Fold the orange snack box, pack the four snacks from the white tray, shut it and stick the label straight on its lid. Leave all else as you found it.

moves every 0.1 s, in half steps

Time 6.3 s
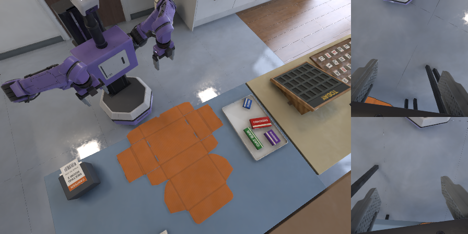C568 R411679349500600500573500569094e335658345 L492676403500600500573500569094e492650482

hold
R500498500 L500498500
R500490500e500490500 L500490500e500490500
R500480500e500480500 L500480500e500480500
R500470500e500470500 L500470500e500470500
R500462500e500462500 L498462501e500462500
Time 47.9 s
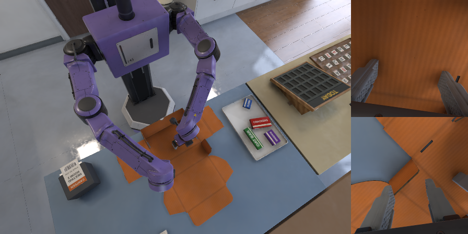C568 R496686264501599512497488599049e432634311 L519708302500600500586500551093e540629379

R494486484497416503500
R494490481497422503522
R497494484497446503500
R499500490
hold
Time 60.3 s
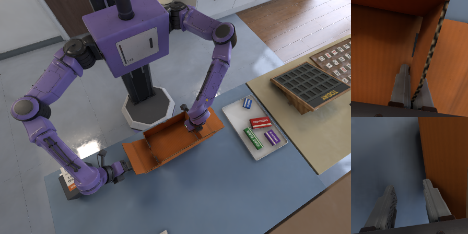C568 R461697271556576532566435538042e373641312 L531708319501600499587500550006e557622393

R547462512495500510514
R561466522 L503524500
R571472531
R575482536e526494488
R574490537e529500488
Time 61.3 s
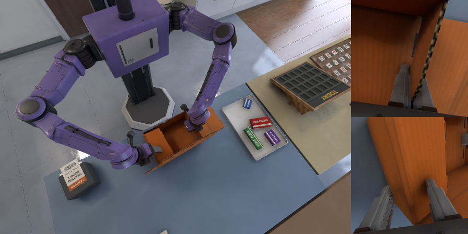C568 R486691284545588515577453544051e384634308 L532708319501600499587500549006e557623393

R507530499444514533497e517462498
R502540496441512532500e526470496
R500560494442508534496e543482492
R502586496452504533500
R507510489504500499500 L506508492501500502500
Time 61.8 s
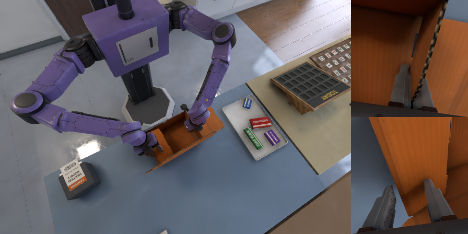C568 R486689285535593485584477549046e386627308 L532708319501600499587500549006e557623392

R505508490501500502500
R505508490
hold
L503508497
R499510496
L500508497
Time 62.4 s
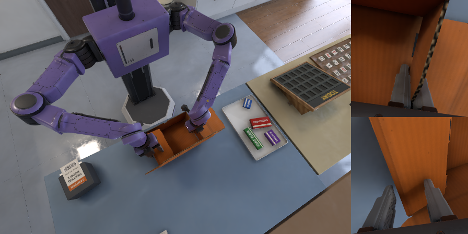C568 R487689284535593485584476549045e387626309 L532708318501600500587500549006e557623392

R496508493513496494500
R495508491529492488504
R492508488541488480500
R492506491546486479503
R492504491546486479500
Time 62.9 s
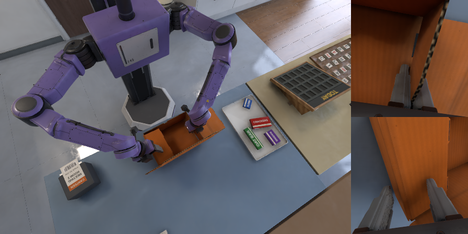C568 R486690283544589509577457547053e384631309 L532708318501600499587500550006e557622392

R493502492543488479503 L500508500501500502510
R496504493530492485500 L500508500501500502507
R499504493515496493500
L499508498500500500500
L500508500500500500486
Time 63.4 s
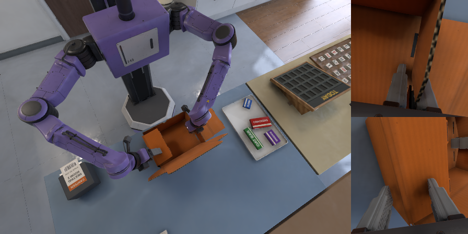C568 R485690282551580530570441540056e385635308 L532708318500600500587500549013e557623392

R500504497
hold
hold
R503508500490504506500e496500501 L501514502
R506512500482506513495e500496500 L501518502
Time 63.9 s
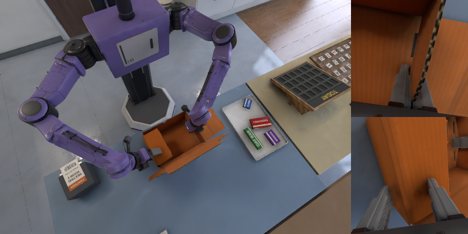C568 R485690282551581528570442541056e385635308 L532708318500600500587500549006e557623392

R507516502476508518500e503484500
R506520500471508522500e511476498
R503526500461510525500e514470498
R502532499451510529497e517470498
R502536499444510533500e529470497
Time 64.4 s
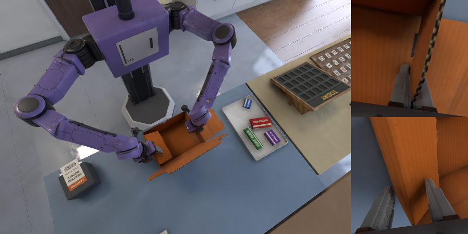C568 R486693283538592500581466547049e387630308 L532708318500600500587500549006e557623392

R500540497442508531497
R496558495449506530500
R492580494462502527500
R484582487478500524500
R501506492503500500486 L501506492
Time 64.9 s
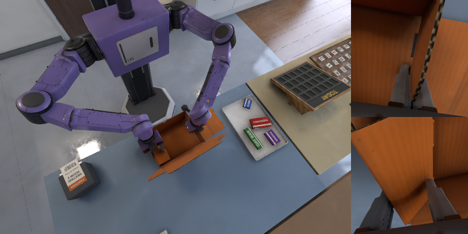C568 R488695284526590466586495551050e393624307 L532708318500600499587500550006e556623391

R502506490506500500500
R502506490501500502500
hold
L499506498500500503500
hold
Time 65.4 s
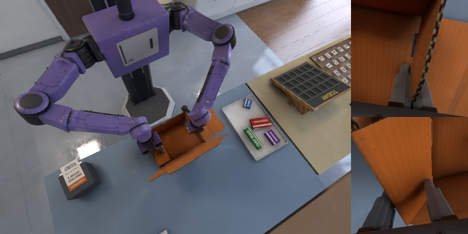C568 R488695283529591469586490550046e392624308 L532708317501600500587499550006e556623392

L499506498
hold
hold
hold
R503506500496502511500 L499502498
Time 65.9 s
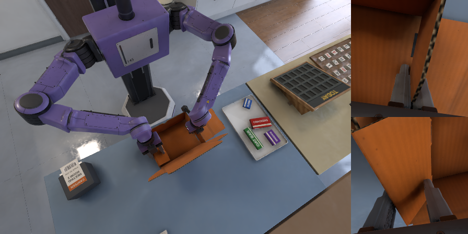C568 R488695283528591469586491550044e392624308 L532708317501600500587500550006e556623392

R503504503495502515510e529494497 L499496498500500503510
R503502503493502519500 L499488498500500503508
R500502503494502521500 L502482499
R498500501496500514500 L502484499500500500500
hold
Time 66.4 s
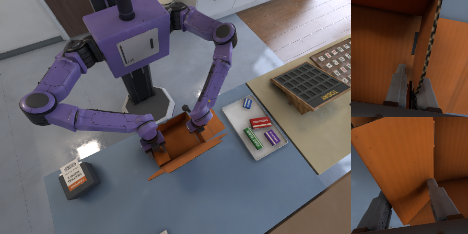C568 R488695283518592465587502550055e397622307 L533705317499600500587501550014e557621392

hold
hold
L500500500500500500486
hold
hold
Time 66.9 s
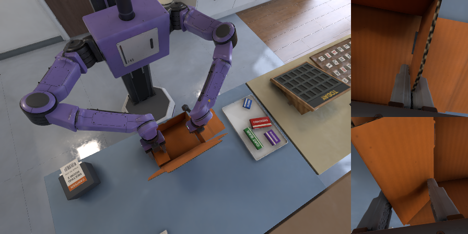C568 R488695283517592465586503550055e398622307 L533705317500600500587500550006e557621392

hold
L500506500
L500514500
L500522500
L500530500
L501536502
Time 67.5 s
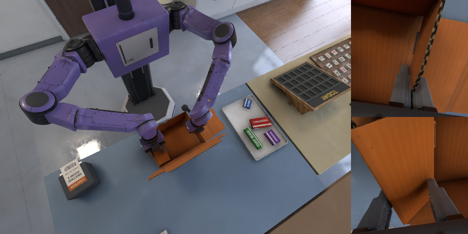C568 R488694283518592465586503550055e398621307 L532705317500600499587501550006e556621392

L503542503
R503506497
R499512498 L503534503
R495516497501500502490
R492518494501500502490
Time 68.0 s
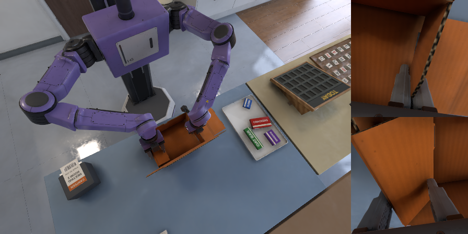C568 R487695284517592465586503550054e397622307 L532707317501600499587500550006e556622391

R491516489501500502482
R491516489
R495514491498500501497
R498510494498500501490
hold
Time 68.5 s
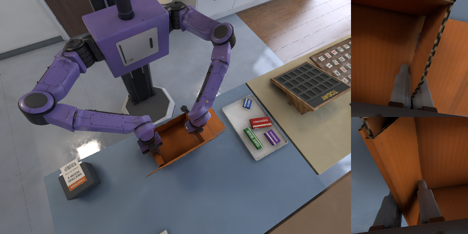C568 R485698282517592465586503550027e396623307 L532707317501600499587500550006e555622391

R502504496501500502509
R503504497501500502497
hold
hold
R505502496
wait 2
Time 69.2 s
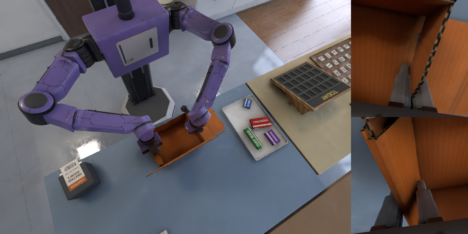C568 R484698282517592465586503550024e396623307 L532707317501600499587500550006e556622391

R506518492
R508532491500500500508
R508540491e509520495 L503530503
R505538493500502500509e505518496
R496530493e500516497
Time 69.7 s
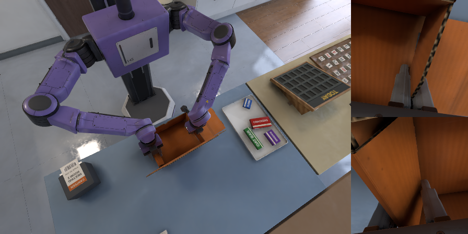C568 R485703282517592465587503550036e397626307 L532707317501600499587500550006e555622391

R491526489500500500486
R491522489
R491522489501500502483
R494522490
R495520491500500500490
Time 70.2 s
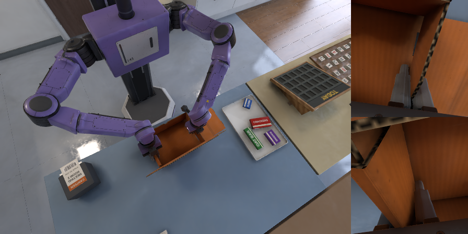C568 R484705281516592465587503549019e396627307 L532707317501600499587500550006e556622391

R497520490497498500481
R498520491497500503500
hold
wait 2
R494526490495500504509
R492532488
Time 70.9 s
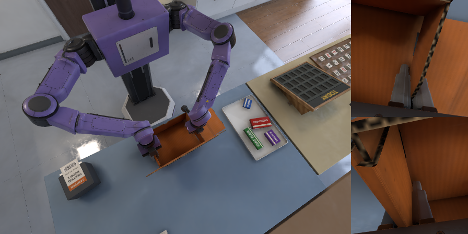C568 R484705281518592467586501550013e395627307 L532707317501600499587500550006e556622391

R490538488
R490542488497500503509
hold
hold
hold
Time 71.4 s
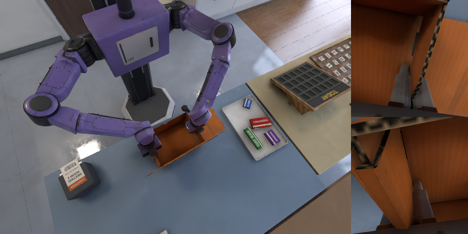C568 R483706281517593467586503550015e396627307 L533707317501600499587500550006e556622391

hold
hold
hold
hold
hold
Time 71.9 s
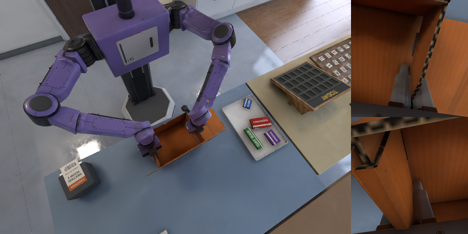C568 R483706281517593467586502551015e396627307 L533707317501600499587500550006e556622391

R491536487494502500490 L500512500503500503520e507506505
L500498500e508502506
R491534487 L499490496
R490534485493500501493 L498482494
R490534485493500501493 L499444493
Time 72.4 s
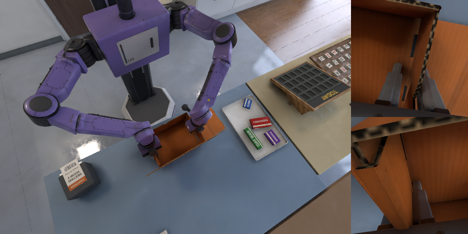C568 R484706281517593468586501550013e395627307 L532706318500600499587501550026e557622392

R490534485493500501493 L505400493500500500496e503448521
L523374502e510442533
L546386516503500500492e522450547
L584428533e541472560
L614474547503500500494e553492571
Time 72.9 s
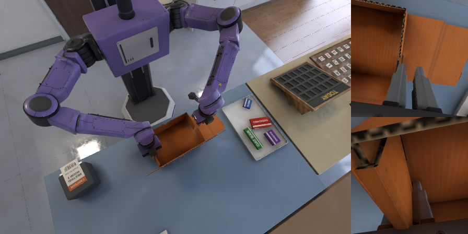C568 R483706281517593468587501550013e396627307 L540682322500600499587501550014e560611401

L632504556e558510577
L634518559503500500493e554520575
L622542553e548532565
L604572545503500500500
L572610528
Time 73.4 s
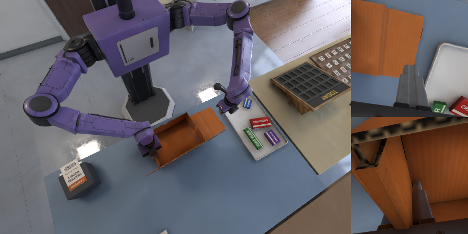C568 R483706281517593468587501550013e395627307 L569688336499600499587501550000e572616417

L541626515
L515594503e509544495
L503546497e504522499
hold
hold
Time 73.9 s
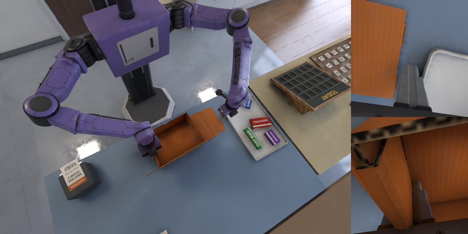C568 R483706281517593468587501550013e395627307 L574704339499600500587501550000e574624418

hold
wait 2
L499504490
L498504489
hold
hold
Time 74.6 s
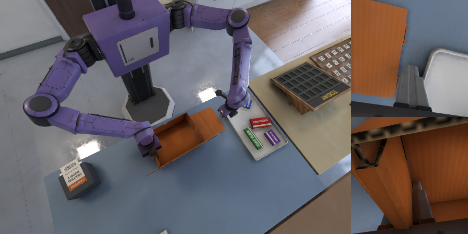C568 R483706281517593468587501550013e395627307 L574705338499600500587501550000e574623417

hold
L498520491
L494532490
L488530486
L484516485
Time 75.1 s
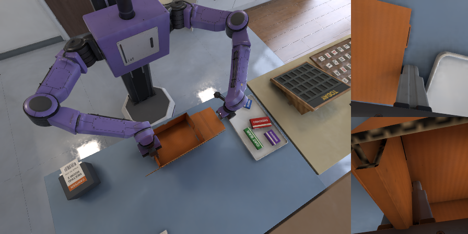C568 R483706281517593468587501550013e395627307 L573708337499600500587501550000e574625415

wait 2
L495504491
hold
L495502491
L495498491
L495492491
L495484491
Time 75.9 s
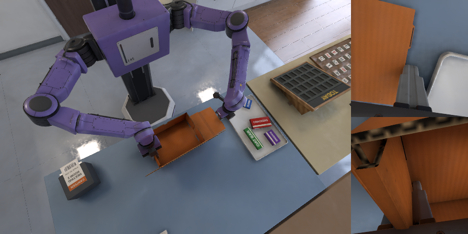C568 R483706281517593468587501550013e395627307 L572708337500600500587500550000e573624415

L494478490
L491472489
L490470488e500492503
L485468486498500504500
L484474485490500519500
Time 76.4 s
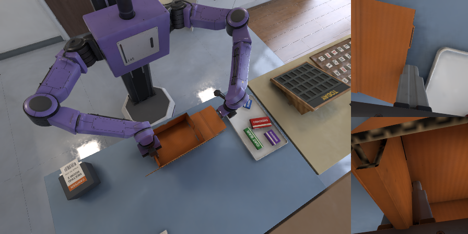C568 R483706281517593468587501550013e395627307 L571701336499600500587501550000e573622415

L480478483482500534500
L475484480475500545500
L469486476474500549500
L461490473473500552500
L456494470472500553500e516554531
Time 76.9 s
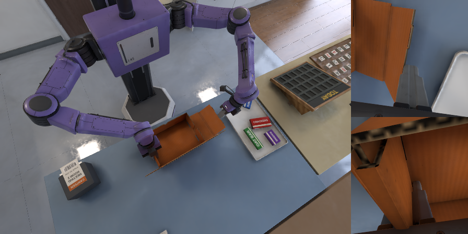C568 R483706281517593468587501550013e395627307 L566696333468593482581537547000e577627424

L463500469472500550500
L471506469474500546500
L478522471482500534500
L482538473490498519500
L479546473497500508500
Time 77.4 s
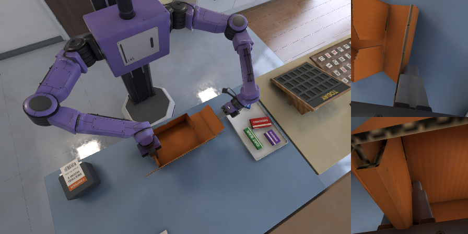C568 R483706281517593467587501550013e395627307 L560698328442574467564567537000e579638426

L481544474
L487518479
L493490480502498499518
L496468480502498496500
L489462475505500493530
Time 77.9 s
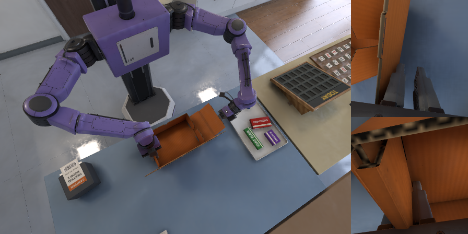C568 R483706281517593468587501549013e395627307 L558700325442574466564567537017e578638423

L480462470506500492500
L464464465506500492514
L449466459505500493500e488480471
L438472456
L433482452
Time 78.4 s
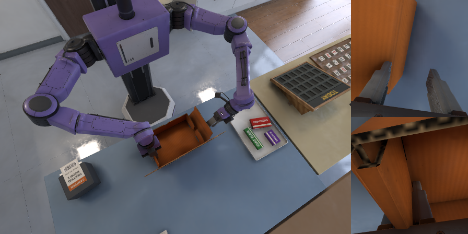C568 R483706281517593468587501549013e395627307 L549691318446578469568562539055e575633416

L430490452
L434500457502500499500
L445508463502498493500
L457516471503494476500
L470524478505488454496e474446472
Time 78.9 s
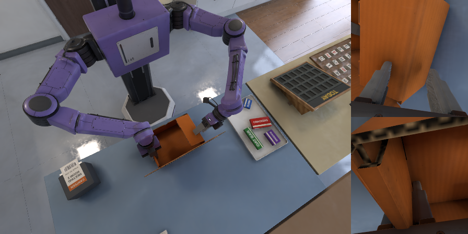C568 R483706281517593468587501549013e395627307 L536690310451581469570558541055e571628408

L484530485503486439500
L495532491499486435497
L502536493497488434500
L505540496497490434497e430426455
L505552496499494443500e430454449
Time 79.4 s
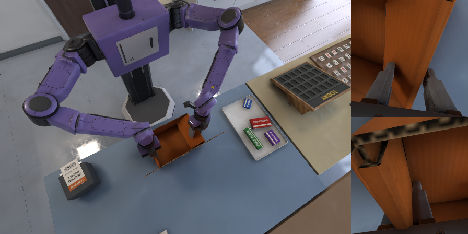C568 R483706281517593468587501549013e395627307 L533696309499594465585519549045e560611400

L505558496501498455500
L509550498502500472500
L513534500502500487490
L517524501
L517524504502500499486
